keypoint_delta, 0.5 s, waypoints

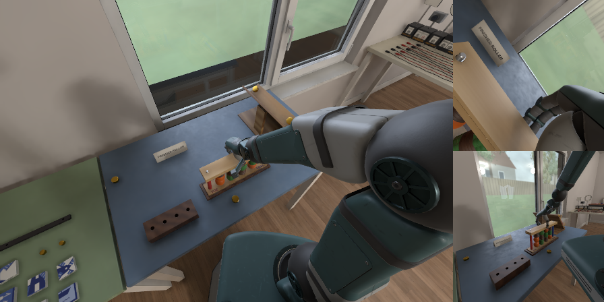R 39 597 404, 14 98 13, -57 -3 82, 50, tips 15 10 125, 24 76 125, 7 75 125. Base. Camera 1530, 0 81 59, 100 0 0

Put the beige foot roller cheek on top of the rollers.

R500485500507500491495500509t500493500i500508500m500507500 B500500500
